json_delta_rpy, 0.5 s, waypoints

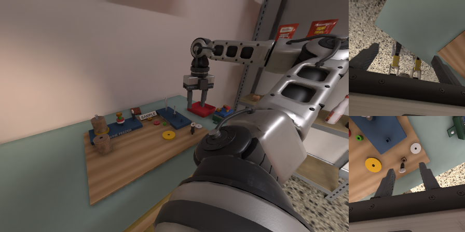R 191 -538 141, 0 0 -100, -74 -67 0, 50. L 429 91 287, 0 0 -100, 0 -100 0, 110. Base. Head -65 30. Camera 79 -82 347, 37 -78 -50, -90 -43 0

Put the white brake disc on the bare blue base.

{"right": {"position": {"x": -17.9, "y": -26.0, "z": -84.8}, "rotation": {"roll": -0.1, "pitch": 0.3, "yaw": -10.3}}}
